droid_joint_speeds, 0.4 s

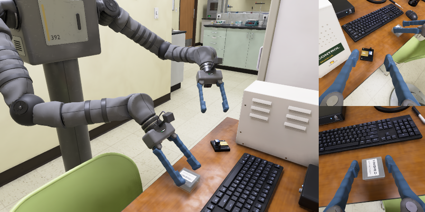R joints 39 6 -54 74 16 -72 -106, 712 -8 785, 76 4 -64, 5 -100 0, 72. L joints 30 49 -30 94 -121 61 -44, 639 272 876, 54 -53 -65, -70 -72 0, 70. Camera 998 -458 1232, -60 69 -40, 75 66 0

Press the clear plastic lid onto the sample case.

[0.01, 0.01, 0.04, 0.10, 0.07, -0.11, -0.01, 0.42, 0.00, 0.00, 0.00, 0.00, 0.00, 0.00, 0.00, 0.43]
